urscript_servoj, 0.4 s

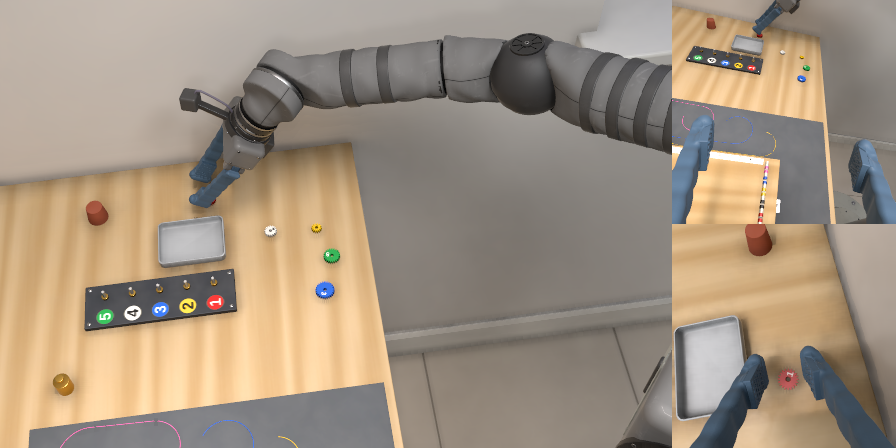R joints 75 9 -88 37 -104 52 -28, 802 -56 41, 43 35 -83, 62 -78 0, 32. L joints -14 44 45 137 -113 105 -56, 367 318 261, 50 -66 -56, -77 -63 5, 124. Camera 115 507 1193, 34 -44 -83, -83 -56 -4
servoj([1.3089, 0.1641, -1.5360, 0.6508, -1.8228, 0.9113, -0.4830]) # right
rq_move(190) # right
servoj([-0.2520, 0.7704, 0.7810, 2.3967, -1.9701, 1.8308, -0.9702]) # left
rq_move(0) # left

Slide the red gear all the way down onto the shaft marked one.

servoj([1.3002, 0.1564, -1.5341, 0.6355, -1.8214, 0.9013, -0.4874]) # right
